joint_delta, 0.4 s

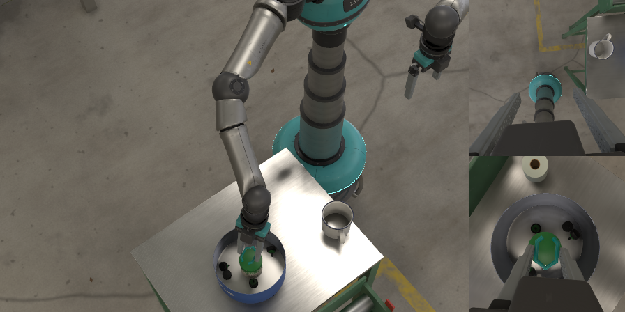R joints 79 69 -114 57 -87 50 -126, 389 -585 123, 11 -23 -97, -88 -47 1, 38. L joints 112 8 -89 78 111 -98 72, 398 -54 438, 0 0 -100, 0 -100 0, 80. Torso joints 417. Camera 956 -901 1803, -43 24 -87, 58 81 -7

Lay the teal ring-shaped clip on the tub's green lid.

R469474504459521485489497
